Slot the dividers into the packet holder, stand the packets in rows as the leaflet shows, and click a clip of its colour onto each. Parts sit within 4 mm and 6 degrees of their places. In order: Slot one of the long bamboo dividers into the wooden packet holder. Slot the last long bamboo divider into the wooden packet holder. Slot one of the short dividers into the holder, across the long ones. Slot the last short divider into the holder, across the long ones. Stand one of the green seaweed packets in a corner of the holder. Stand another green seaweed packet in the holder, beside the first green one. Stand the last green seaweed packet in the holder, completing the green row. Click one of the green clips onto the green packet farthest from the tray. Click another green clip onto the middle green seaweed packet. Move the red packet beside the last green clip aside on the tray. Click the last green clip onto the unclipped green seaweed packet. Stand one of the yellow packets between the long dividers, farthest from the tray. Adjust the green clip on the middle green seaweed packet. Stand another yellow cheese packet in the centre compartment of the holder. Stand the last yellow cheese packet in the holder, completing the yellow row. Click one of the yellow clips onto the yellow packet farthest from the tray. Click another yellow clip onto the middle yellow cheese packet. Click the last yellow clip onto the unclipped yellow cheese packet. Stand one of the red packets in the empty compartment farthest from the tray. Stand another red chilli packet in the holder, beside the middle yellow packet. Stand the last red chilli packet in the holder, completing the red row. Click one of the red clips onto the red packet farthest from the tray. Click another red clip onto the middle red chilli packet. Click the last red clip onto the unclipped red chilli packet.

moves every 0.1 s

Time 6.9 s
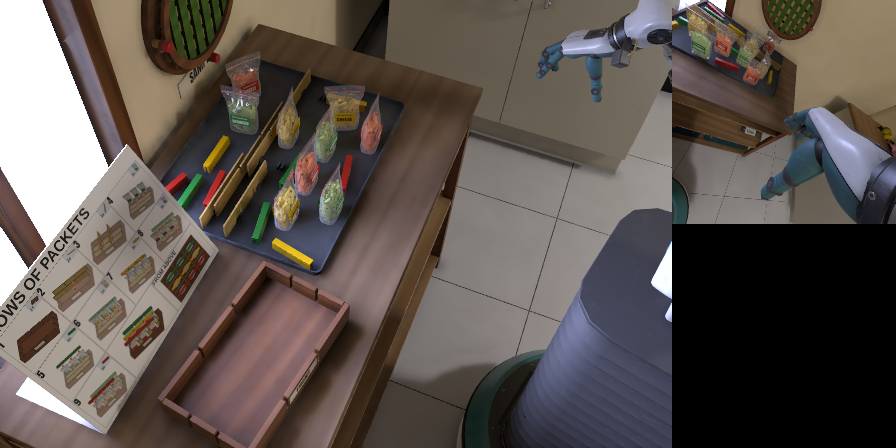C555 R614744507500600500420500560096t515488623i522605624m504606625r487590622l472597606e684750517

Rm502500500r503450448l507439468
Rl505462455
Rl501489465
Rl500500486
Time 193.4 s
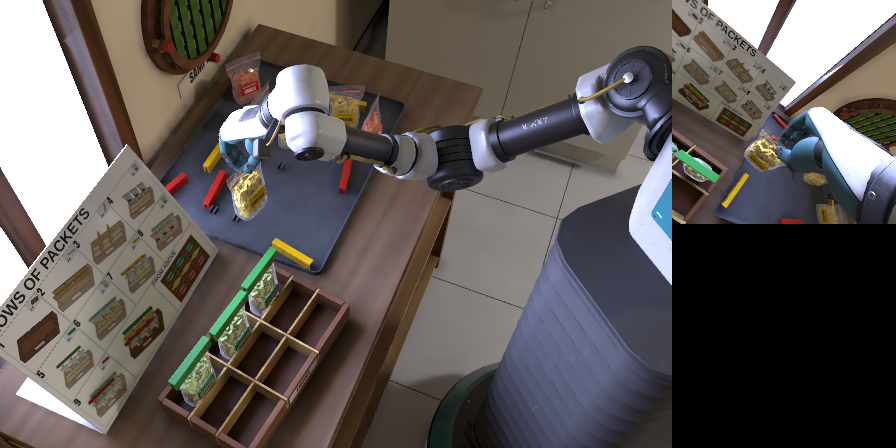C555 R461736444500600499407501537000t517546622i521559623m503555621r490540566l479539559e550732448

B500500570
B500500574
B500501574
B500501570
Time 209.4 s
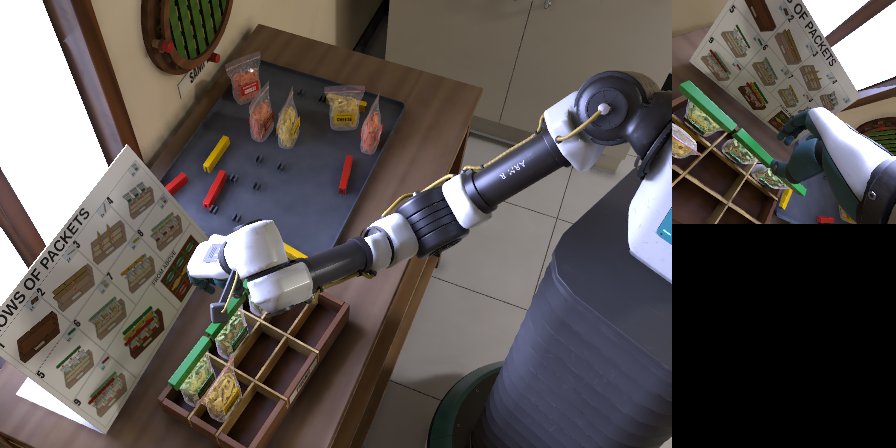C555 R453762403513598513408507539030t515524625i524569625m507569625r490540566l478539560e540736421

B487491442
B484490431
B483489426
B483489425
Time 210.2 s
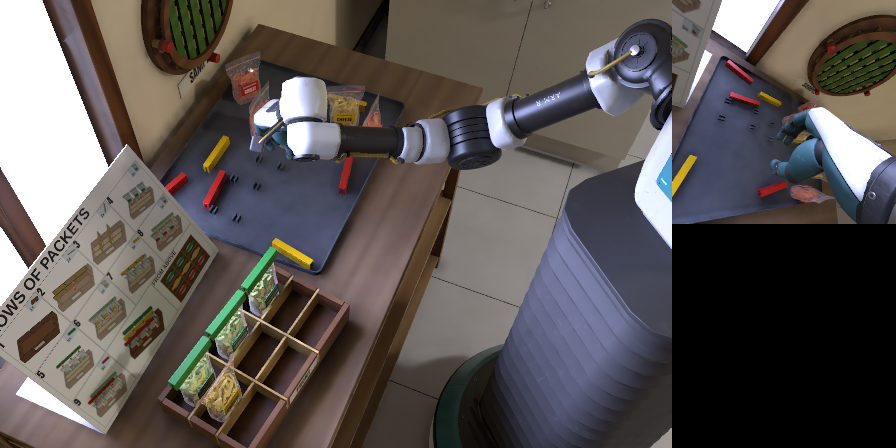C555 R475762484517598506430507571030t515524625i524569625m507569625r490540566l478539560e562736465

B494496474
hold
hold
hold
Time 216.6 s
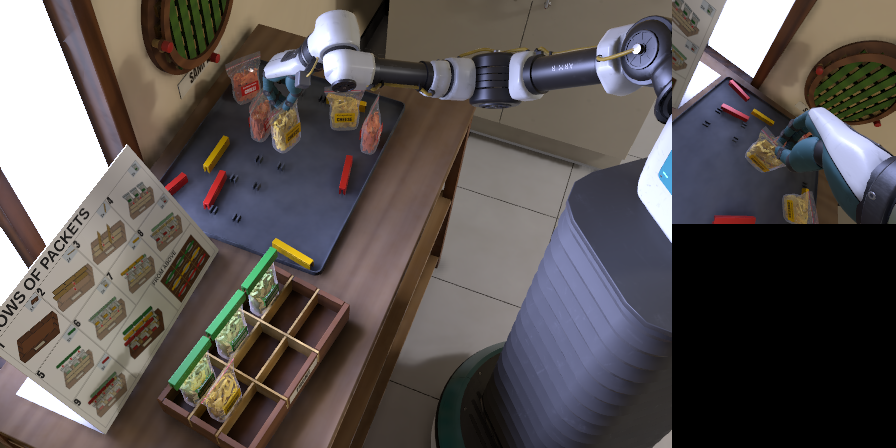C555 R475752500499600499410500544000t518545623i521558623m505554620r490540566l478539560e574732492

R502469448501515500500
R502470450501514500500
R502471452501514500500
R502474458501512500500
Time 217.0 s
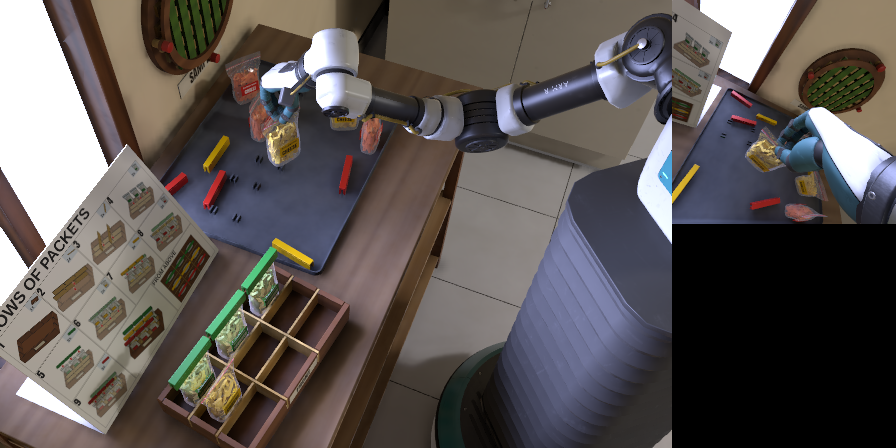C555 R475741481498600500421498562000t518545623i521558623m505554620r490540566l478539560e564735470

R502478465500509500500
R502485477500506500500
hold
R501497497
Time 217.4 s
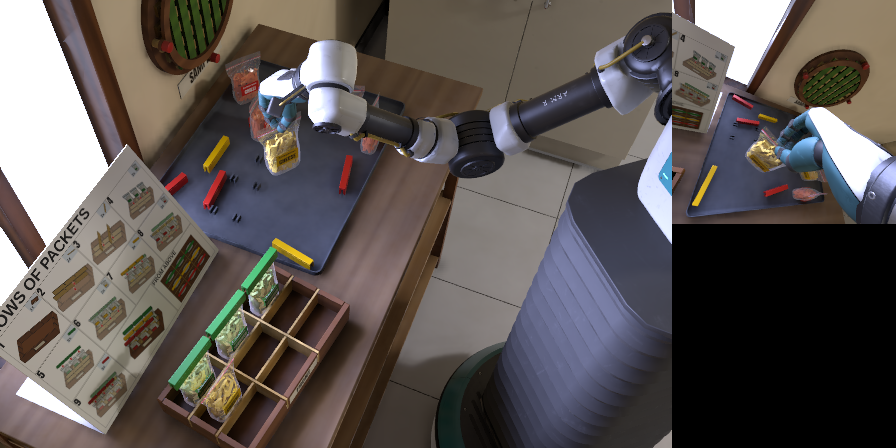C555 R476735471498600501428498569000t518545623i521558623m505554620r490540566l478539560e560733458

hold
hold
B500500501
B500500508
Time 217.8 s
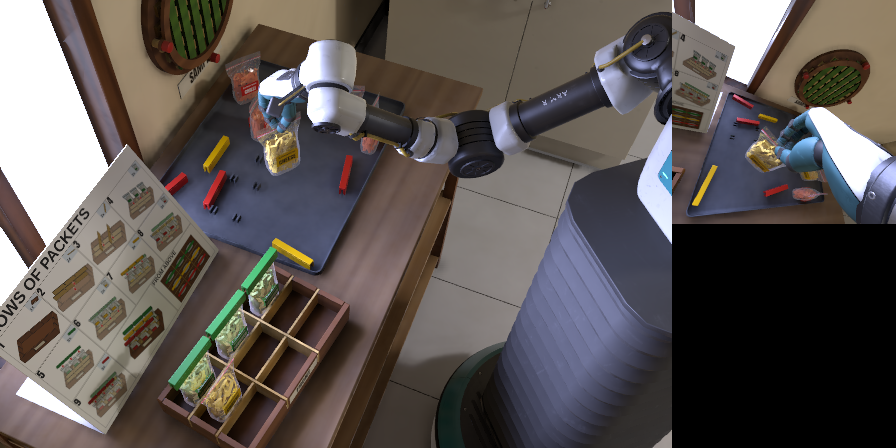C555 R476735471498600501428498569000t518545623i521558623m505554620r490540566l478539560e560733457

B500500522
B500500538
B500500552
B500500563
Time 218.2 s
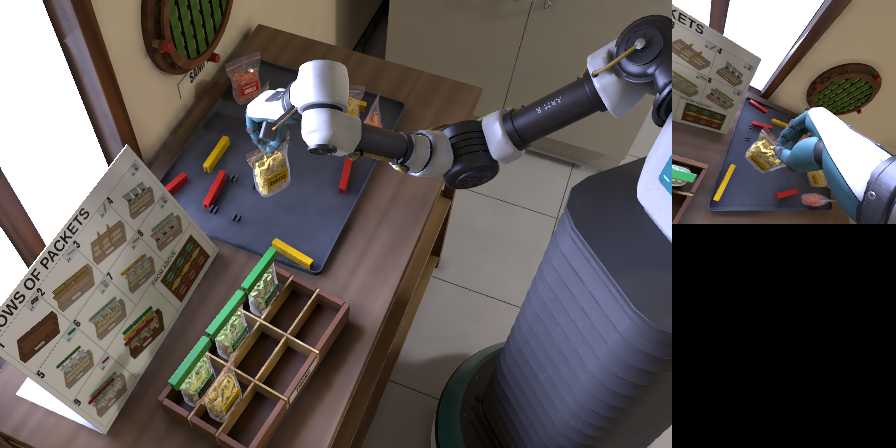C555 R470735455498600500421498562000t518545623i521558623m505554620r490540566l478539560e556733449

B500500570
B500500574
R502498500 B500501573
B500501569
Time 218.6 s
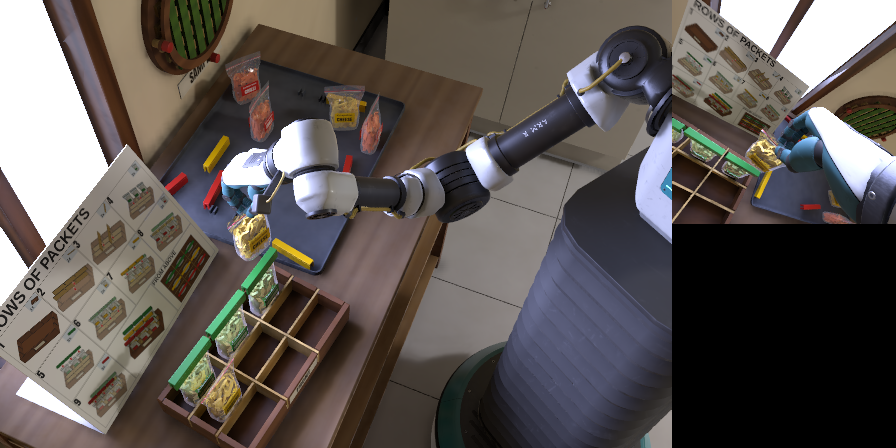C555 R464735420498600500410498544000t518545623i521558623m505554620r490540566l478539560e549733432

B500500561
B499500549
B499500534
B500500517
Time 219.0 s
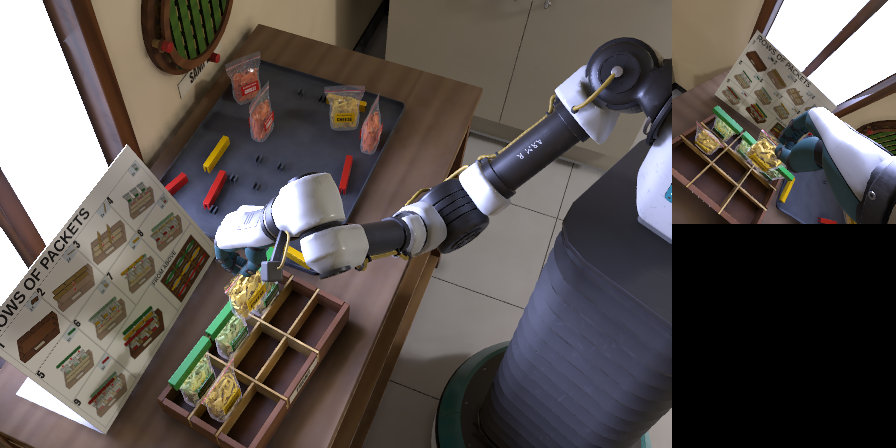C555 R465735394498600500405498531000t518545623i521558623m505554620r490540566l478539560e547733419

hold
hold
hold
hold
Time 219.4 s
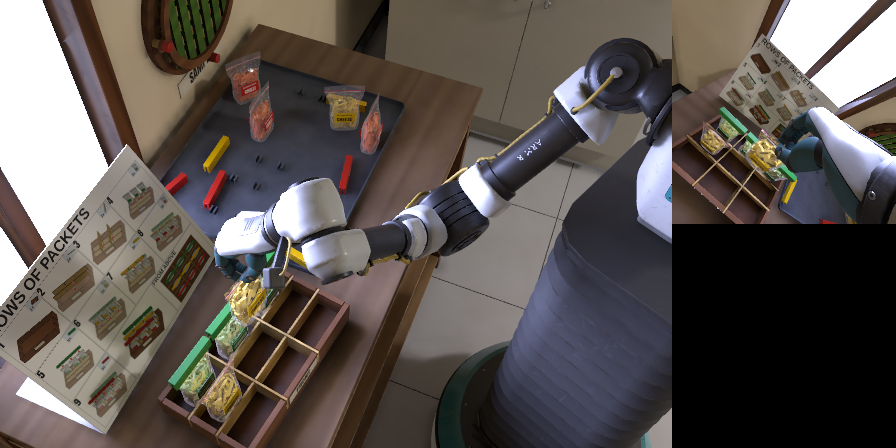C555 R465735393498600500405498530000t518545623i521558623m505554620r490540566l478539560e547733418

R502507499
R502518498
R502531496
R502537495500499501500
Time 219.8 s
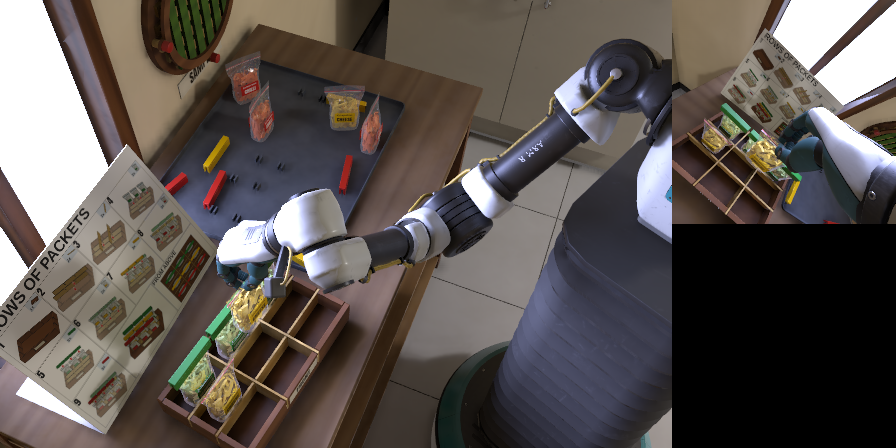C555 R465742392498600500405498530000t518545623i521558623m505554620r490540566l478539560e549736419

R502540495
R502537496
R502530498
R502523499
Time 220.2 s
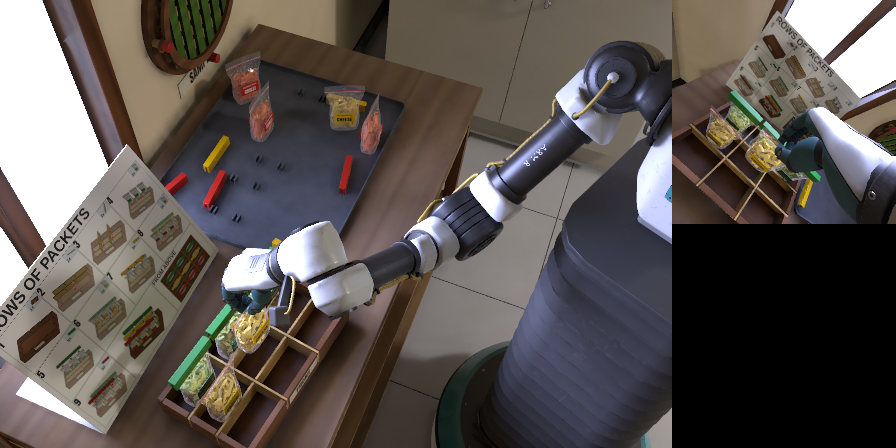C555 R465758391498600500404498529000t518545623i521558623m505554620r490540566l478539560e555741421

R502512500
hold
hold
hold
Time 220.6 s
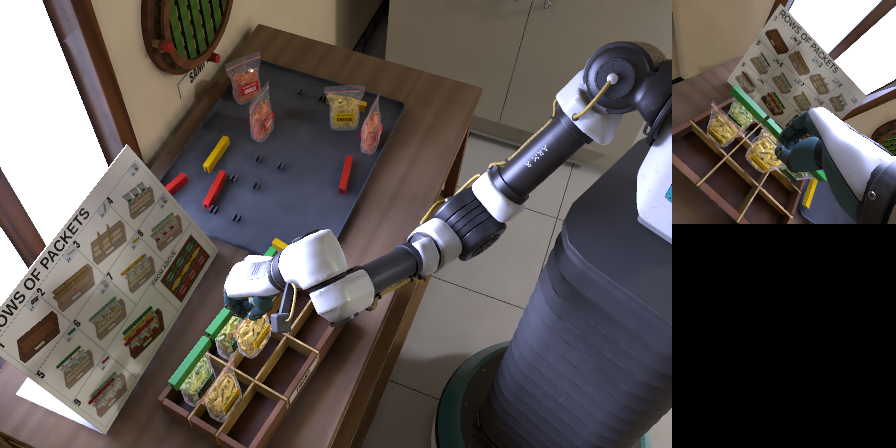C555 R465761391497600500404498529000t518545623i521558623m505554620r490540566l478539560e556742422

R502503500498498500500
R502508500496497500500
R502511501
R501510501
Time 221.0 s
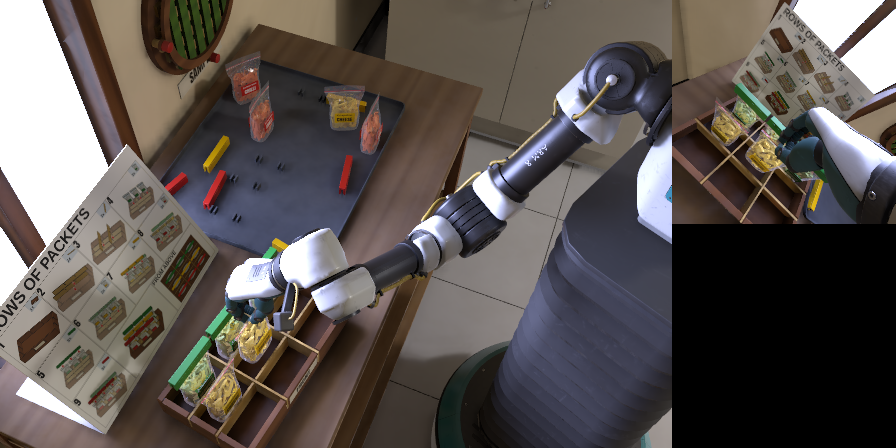C555 R465765391498600496404499526000t518545623i521558623m505554620r490540566l478539560e557743424

R501511500
R502512499
R502515500
R502518500
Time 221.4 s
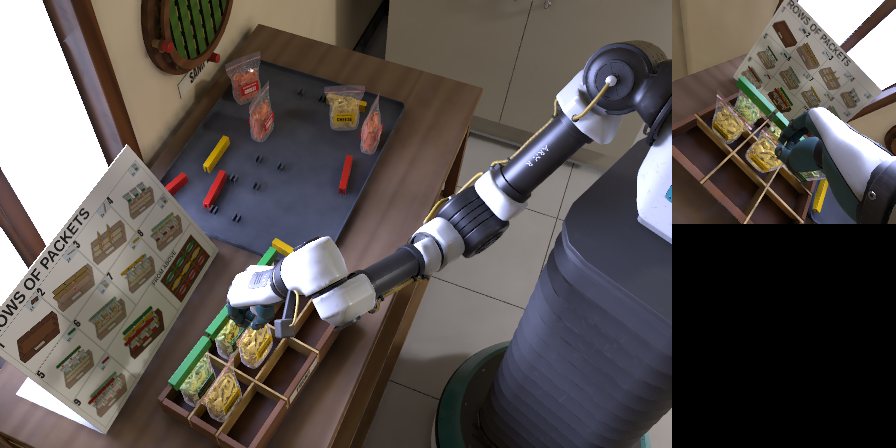C555 R465770390498600496404499527000t518545623i521558623m505554620r490540566l478539560e558744425

R501517500
R502513500
R502506500
hold
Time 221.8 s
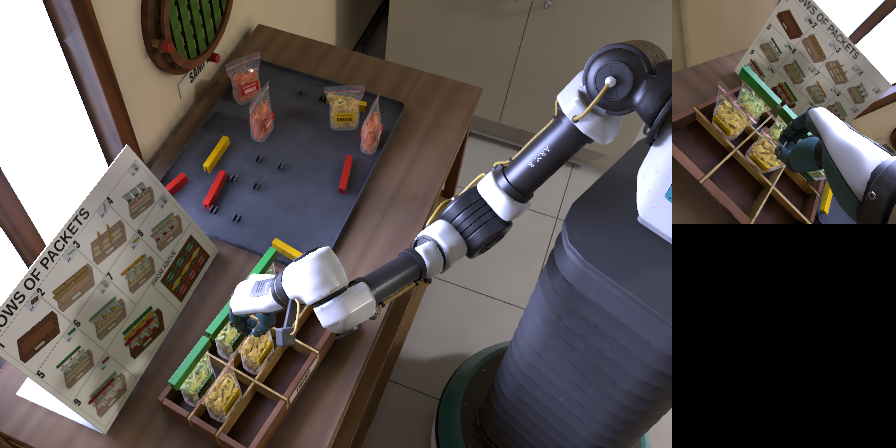C555 R465776391498600496404499527000t518545623i521558623m505554620r490540566l478539560e559746425

hold
hold
hold
R501499499
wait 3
Rt500510496i500495499m500497499
Rt500499500i500499500m500499500
Rt500498500i500502500m500502500
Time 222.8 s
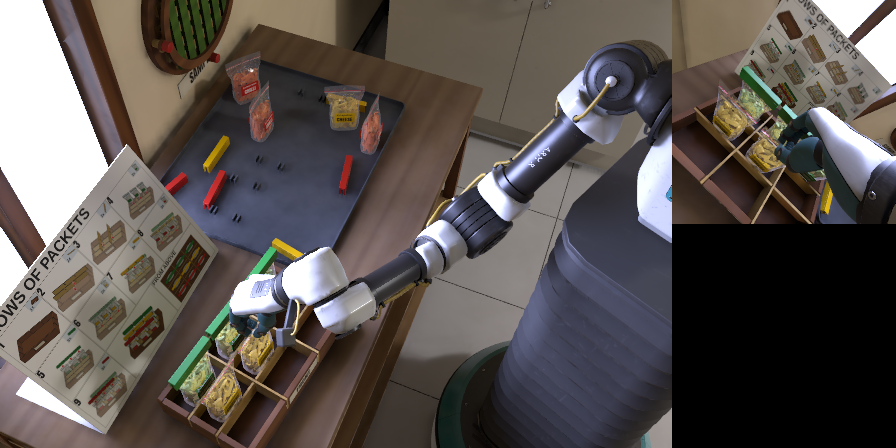C555 R465776390497600496404499527000t518543623i521559624m505555621r490540566l478539560e559745425

Rt500496500i500504500m500504500
Rt499485501i500512501m500513502
R501497500t498482501i501513501m501515503
R501486500500500500500t498486501i502508501m501509503
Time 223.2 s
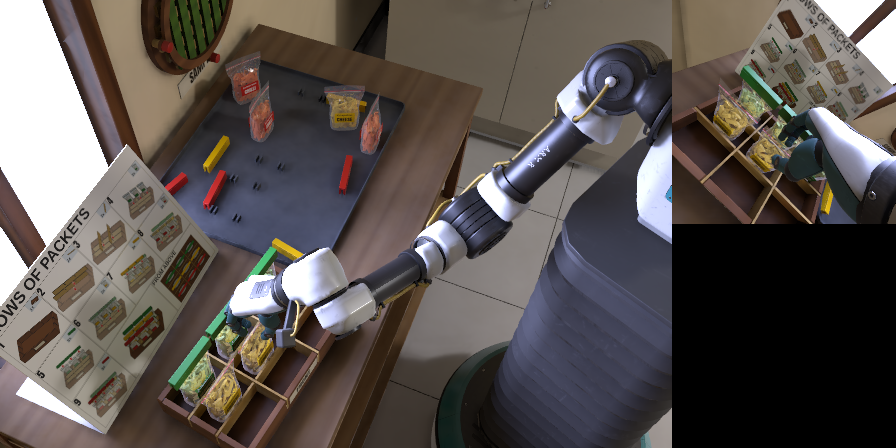C555 R466777390498600496404499526027t516528624i522571625m505568623r490540566l478539560e559745425

R501474500i502500500m501502502
R501467500m501500501
R502471500i501498500m500500501
R501480500
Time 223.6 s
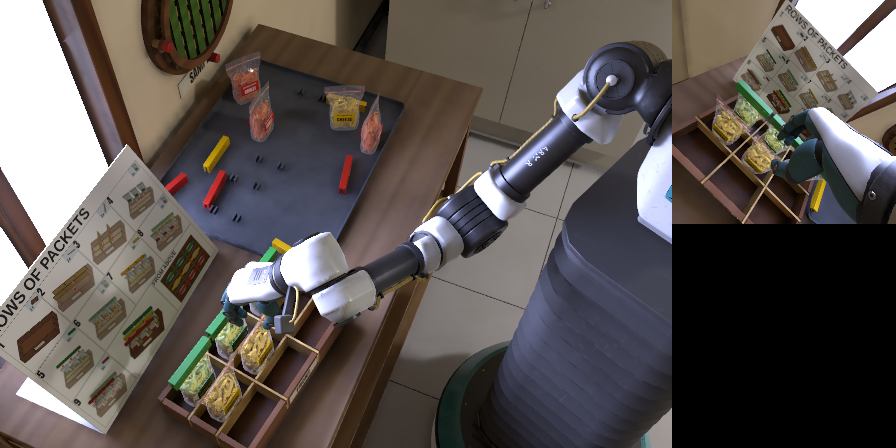C555 R466765390498600496404499526030t515524624i524570625m506569625r490540566l478539560e557744424

hold
hold
hold
B500500498
B500500490
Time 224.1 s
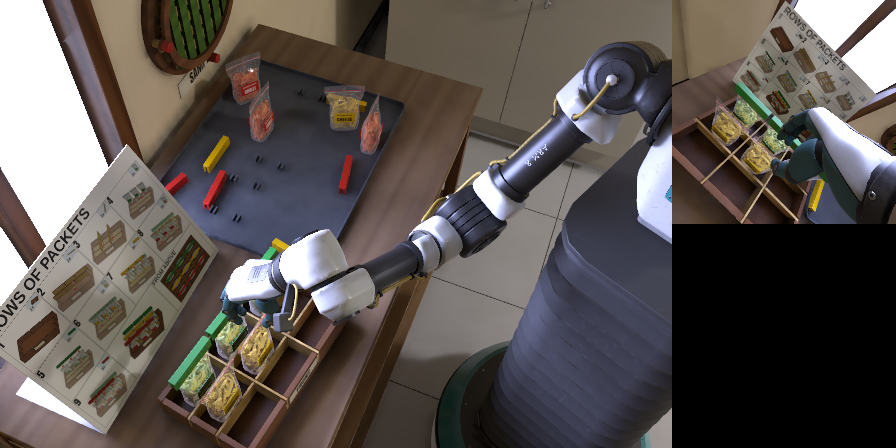C555 R465765391498600496404499527030t515524624i524570625m506569625r490540566l478539560e557743424

B500500478
B500500465
R502498501 B500500454
B500500444
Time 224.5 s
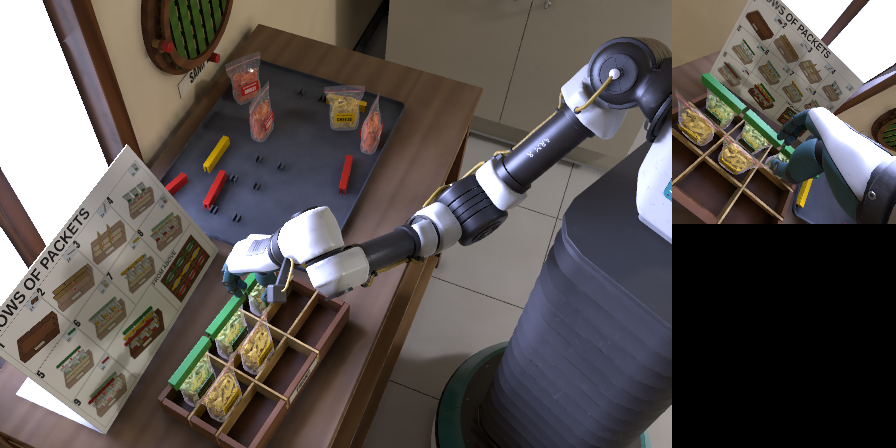C555 R464765406498600496406499535030t515524624i524570625m506569625r490540566l478539560e558743431

B500500436
B500500429
B500500423
B500500419
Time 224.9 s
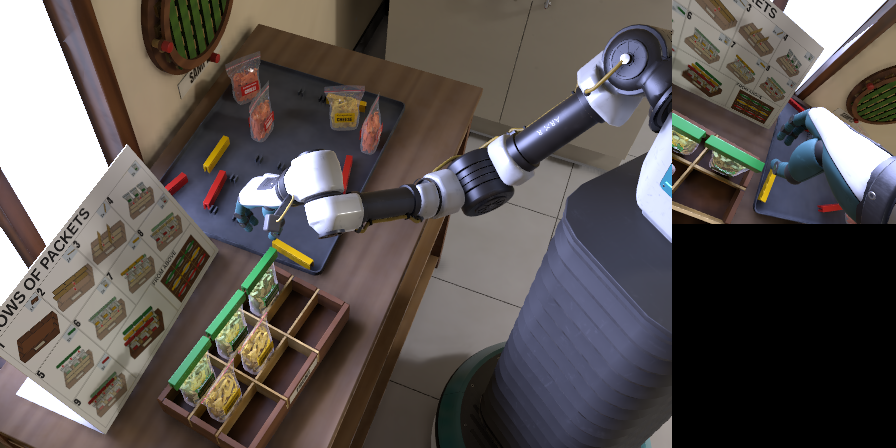C555 R467765441497600497415499553030t515524624i524570625m506569625r490540566l478539560e564743447

B501500417
B501500417
B500500421
B500500425
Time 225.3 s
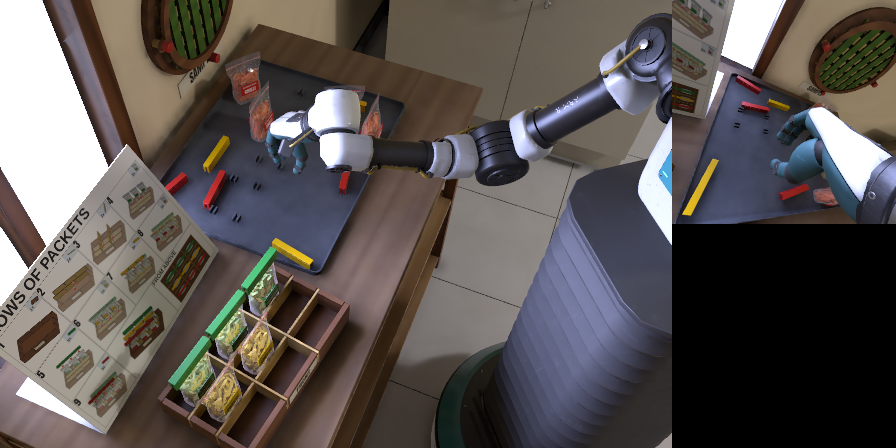C555 R479765479496600498430499571030t515524624i524570625m506569625r490540566l478539560e575743463

B500500430
B500500438
B500499447
B500500458
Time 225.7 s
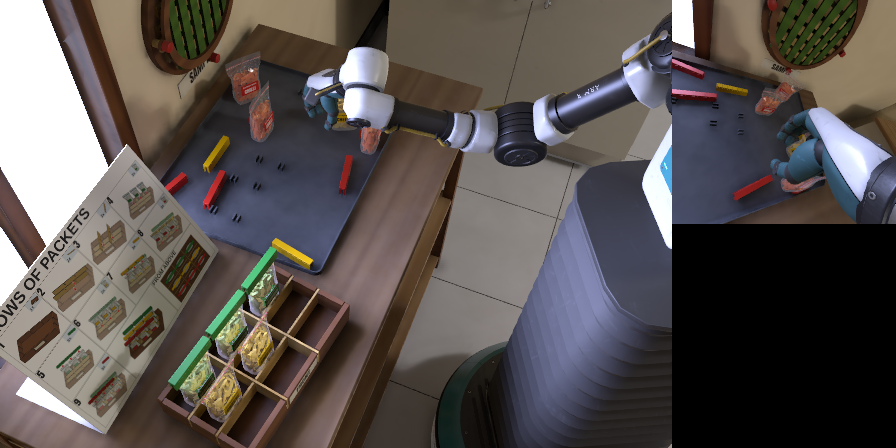C555 R495765507496600498444499583030t515524624i524570625m506569625r490540566l478539560e586743473

B500500470
B500500481
hold
hold
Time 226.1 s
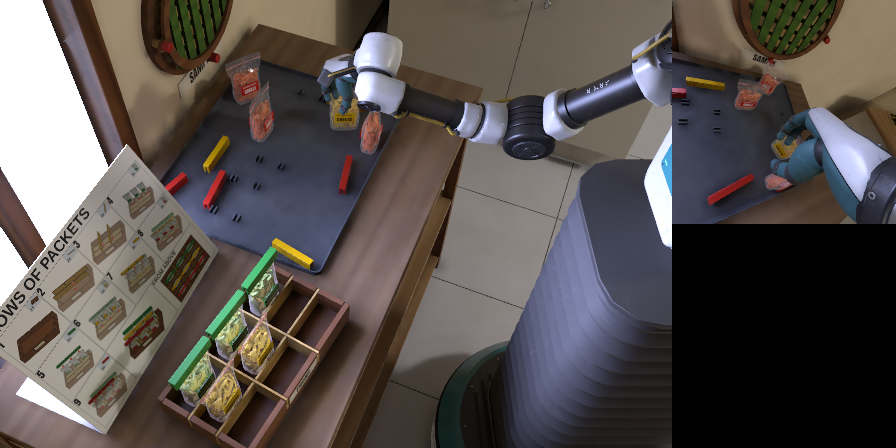C555 R501765516496600499449499586030t515524624i524570625m506569625r490540566l478539560e590743477

hold
hold
R503497510500504499500
R505496523500508499500
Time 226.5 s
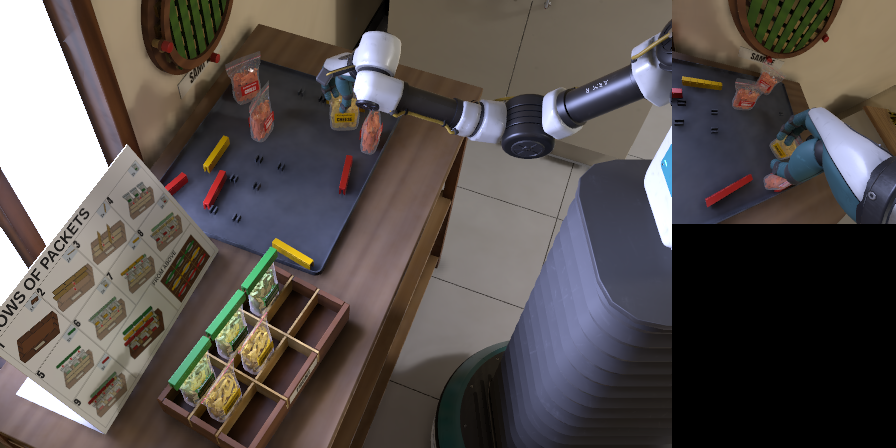C555 R501765518497600499452499588030t515524624i524570625m506569625r490540566l478539560e589743477

R507495537499513498500
R508495543498516497500
R509497545498517497500
R508502539499515498500
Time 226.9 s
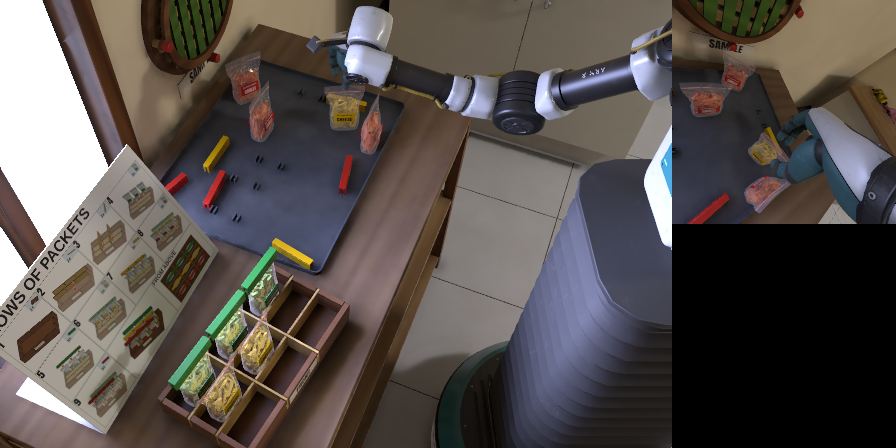C555 R504764536500600496472503596030t515524624i524570625m506569625r490540566l478539560e586736486

R506512524500510499500
R503518510
R502514501
hold
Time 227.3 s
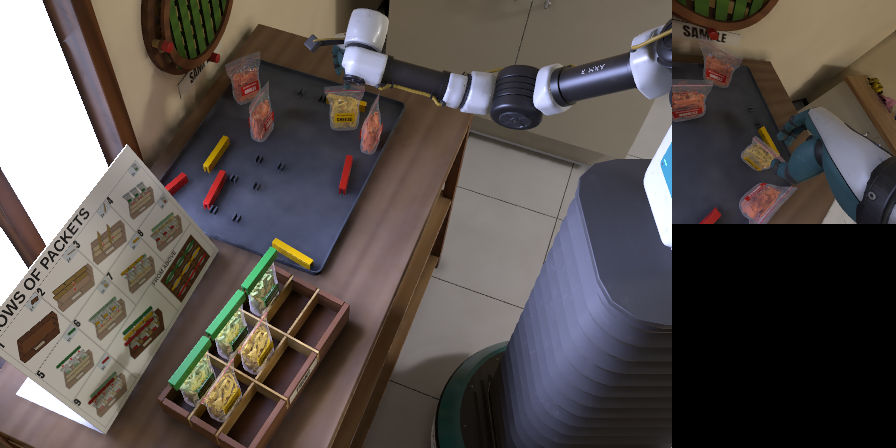C555 R505770541500600497478503598030t515524624i524570625m506569625r490540566l478539560e585735488

R501499498500500500500
hold
hold
R501505499
R502512499
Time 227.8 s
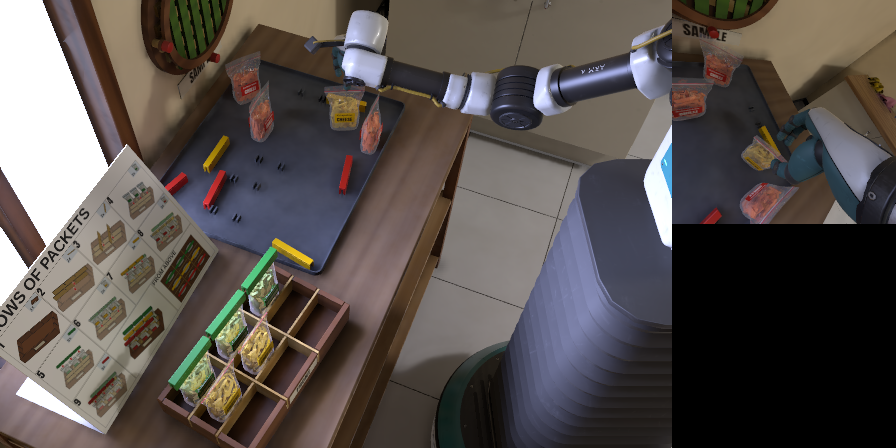C555 R505772540500600496478504598030t515524624i524570625m506569625r490540566l478539560e585735487

R502516499
R502515499
R501514499
R502512499
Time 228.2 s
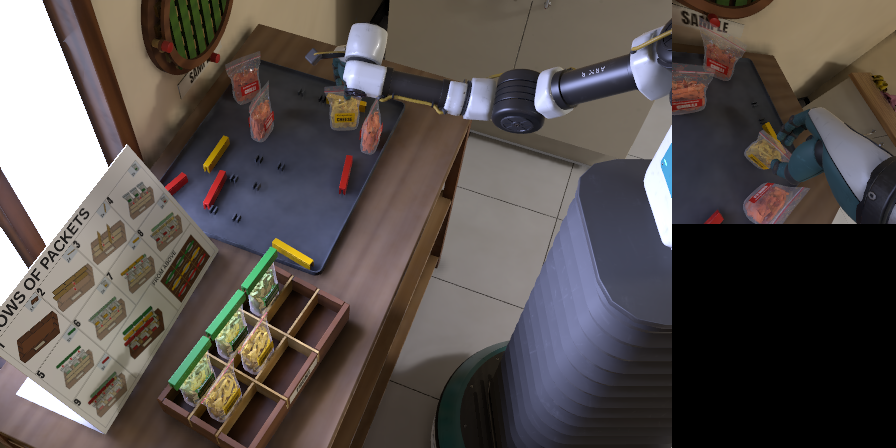C555 R505779540500600496478504597030t515524624i524570625m506569625r490540566l478539560e586736486

R502506499
hold
R501498499
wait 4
R501497500
R502497500
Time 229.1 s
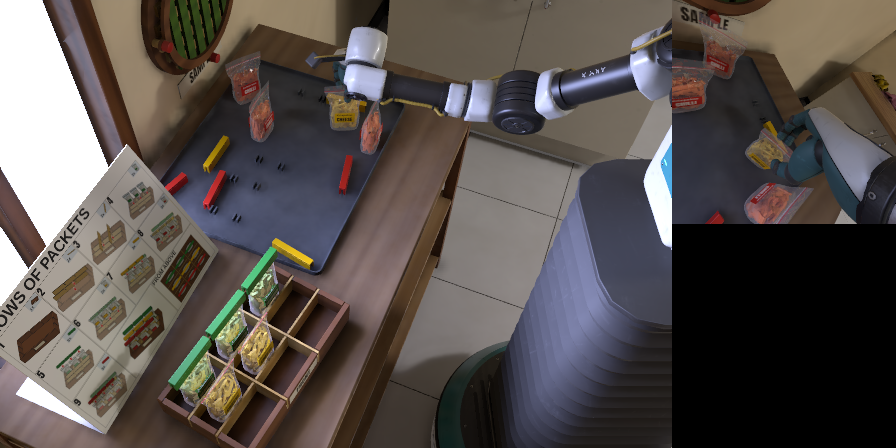C555 R506780540500600496478504597030t515524624i524570625m506569625r490540566l478539560e586736486

hold
hold
hold
Rt500507501i497496501m498496501
Rt500510500i498493499m498492497
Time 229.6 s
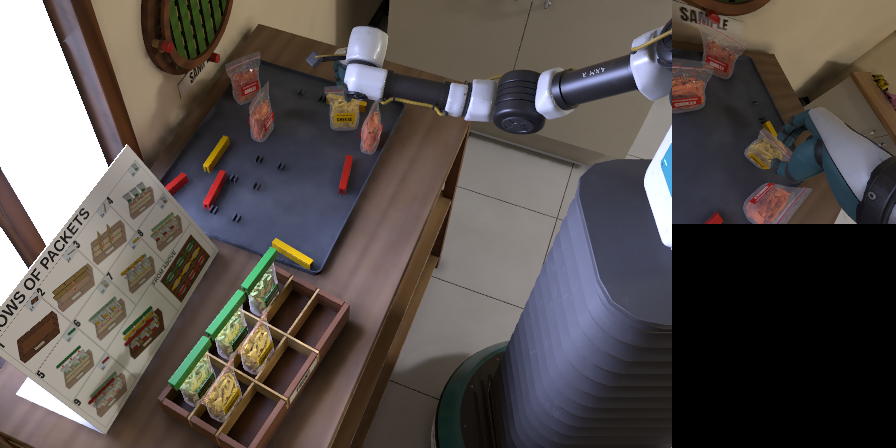C555 R506780541500600496478504598025t515527625i522568626m505567626r490540566l478539560e586736486

Rt501511499i499492498m499492497
Rt502514498i500492498m500492497
Rt502513497i500493498m500493497
Rt502512497i499493498m500493497
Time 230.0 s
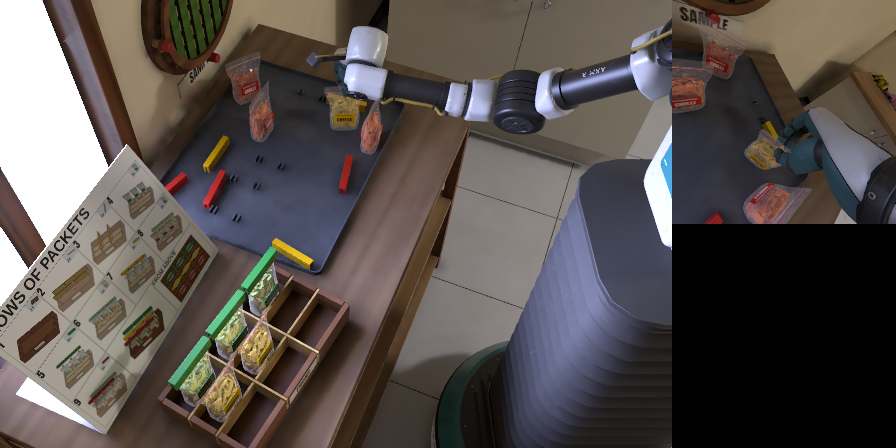C555 R506780541500600496478504598000t517542623i522558623m504557621r490540566l478539560e586736486

Rt501508498i499493498m500493498
Rt501513496i499493497m501494497
Rt501514495i499492497m501493497
Rt501517493m501493496
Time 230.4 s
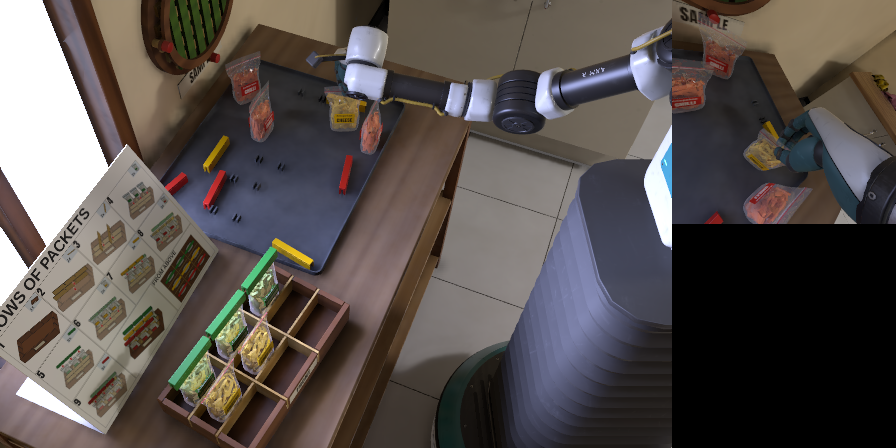C555 R506780541500600496478504597000t518544623i521558623m505554621r490540566l478539560e586736486

Rt500519491
Rt500520490m500493495
Rt499520490
R501493499
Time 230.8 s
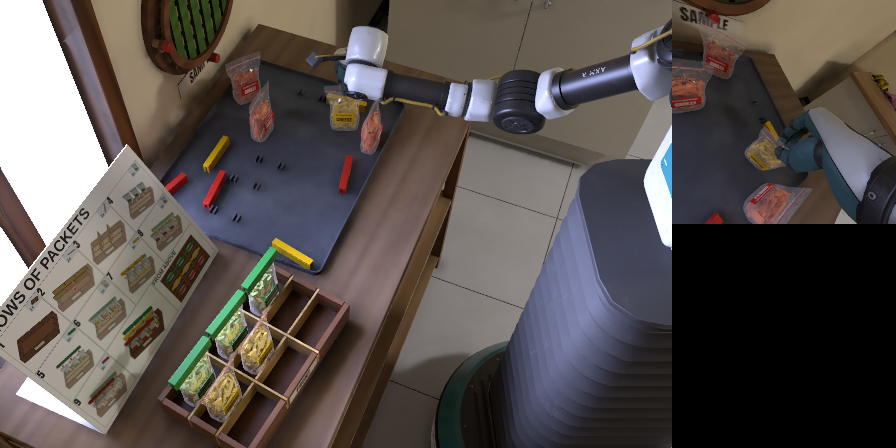C555 R506780541500600496478504597000t517545623i521559623m505555620r490540566l478539560e586736486

R501484499
R501472499
R501463499
R501456499
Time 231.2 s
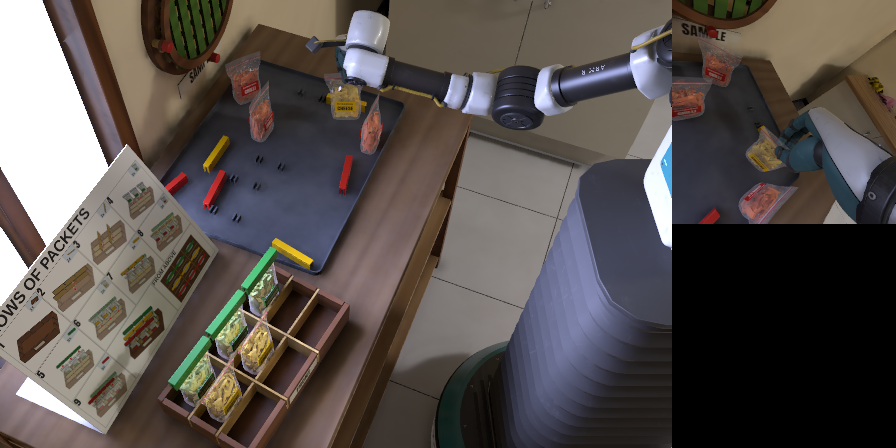C555 R506769541500600497478503598000t517545623i521559623m505555620r490540566l478539560e586735488

R501451499
R504447496500498499500
R510448491501496499500
R518455483501493500500
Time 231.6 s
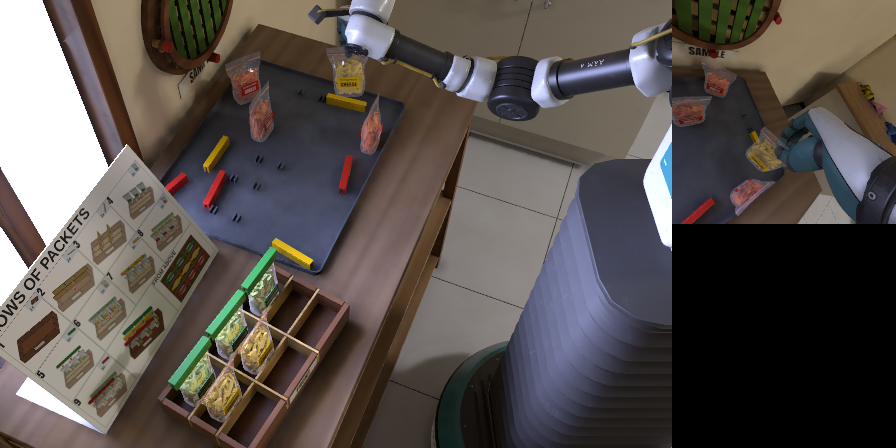C555 R508749539501600497475503597000t517545623i521559623m505555620r490540566l478539560e584732490

R528464476502489501500
R534475471502487501500
R535483469502487501500
R530488473501488501500
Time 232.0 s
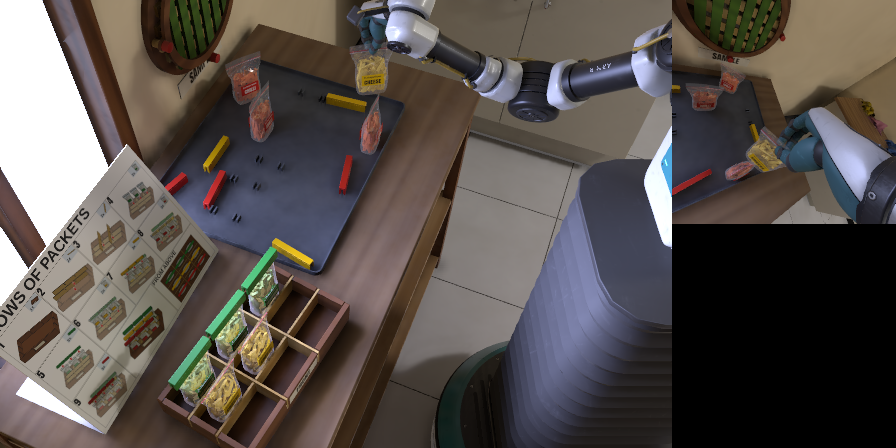C555 R521740528499600501459499591000t517545623i521559623m505555620r490540566l478539560e595738495

R524492478501490500500
R516494485501493500500
R508497492
hold
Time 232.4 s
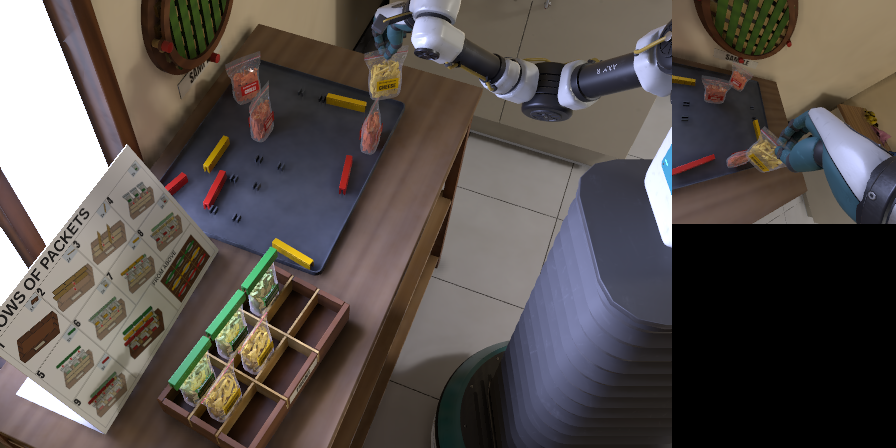C555 R526739523498600502451497587000t517545623i521559623m505554620r490540566l478539560e602740497

hold
hold
R501498498
R501498498
B500500502
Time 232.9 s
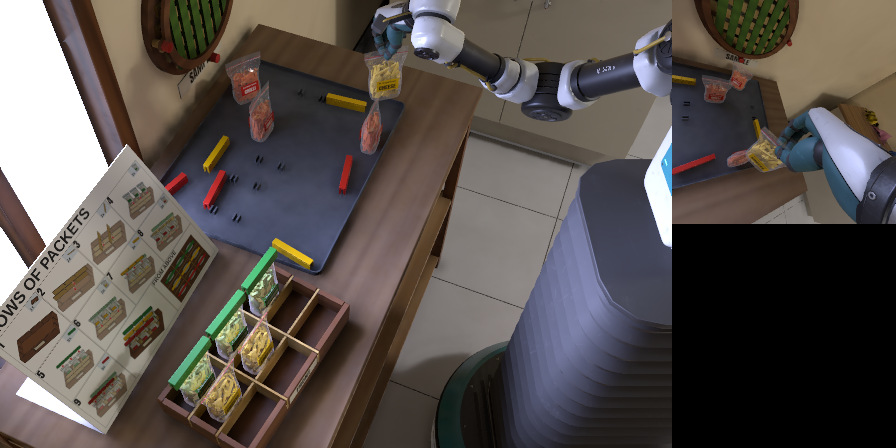C555 R526739523498600502452498587000t517545623i521559623m505554620r490540566l478539560e602740497

B500500510
B500500522
B500500535
B500500546
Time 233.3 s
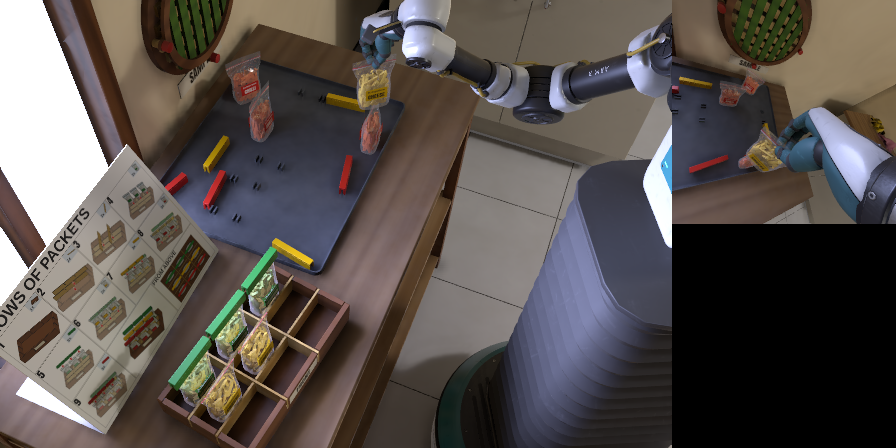C555 R518739515498600501445498584000t517545623i521559623m505554620r490540566l478539560e597740495

B500500556
B500500564
B499501572
B499501578
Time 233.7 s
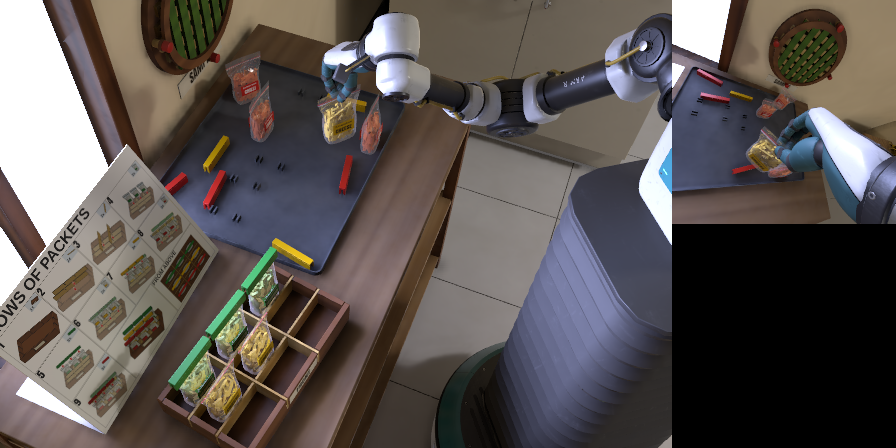C555 R500739490498600501430498572000t517545623i521559623m505554620r490540566l478539560e583740486

B500500581
B500500582
B500500582
B499501579
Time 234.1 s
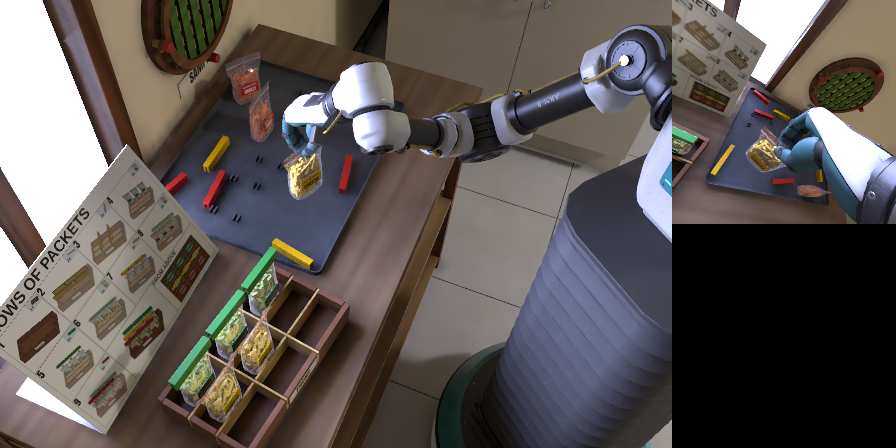C555 R487739460498600501417498556000t517545623i521559623m505554620r490540566l478539560e566740471

B500500576
B500500571
B500500562
B499501553
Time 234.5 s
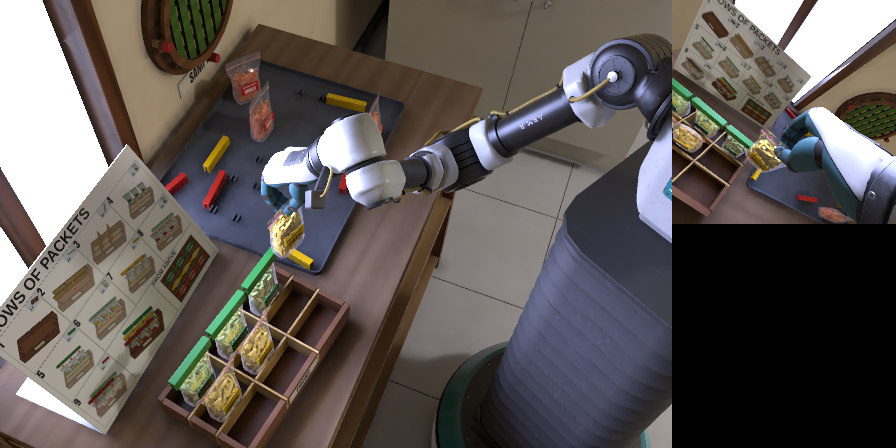C555 R479739425498600500407498536000t517545623i521559623m505554620r490540566l478539560e555740455

B500500542
B500500530
B500500518
hold
